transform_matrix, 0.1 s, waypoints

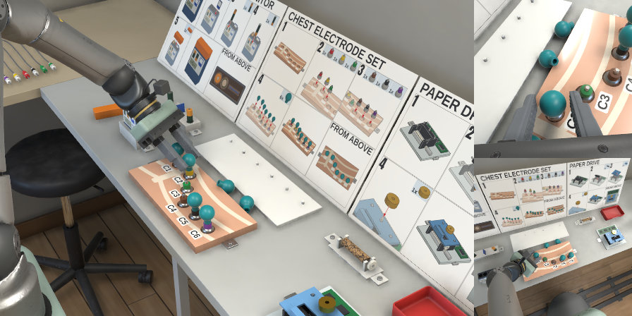R 485 160 897, 36 -63 -69, -87 -50 0, 37. Camera -43 -967 1707, 42 73 -55, 86 -51 -2
matrix: 0.345 -0.867 0.359 0.485 -0.601 -0.498 -0.625 0.160 0.721 0.000 -0.693 0.897; gripper: 0.037

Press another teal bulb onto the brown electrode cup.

matrix: 0.524 -0.773 0.357 0.495 -0.613 -0.633 -0.472 0.150 0.591 0.029 -0.806 0.918
